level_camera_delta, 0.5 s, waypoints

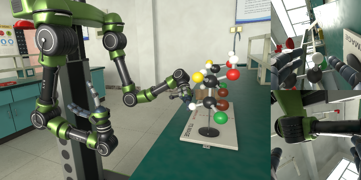R -241 174 688, -64 -73 25, -68 68 27, 126, tips 0 -75 146, 12 74 147, -12 74 147. L 209 247 731, -26 4 -96, 31 95 -5, 47, tips 0 32 145, 12 -32 146, -12 -32 147. Base. Camera 1197, -2 23 97, 100 7 0

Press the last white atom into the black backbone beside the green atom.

R500500500 L471480571500500500502t500501500i500499500m500499500 B500500500
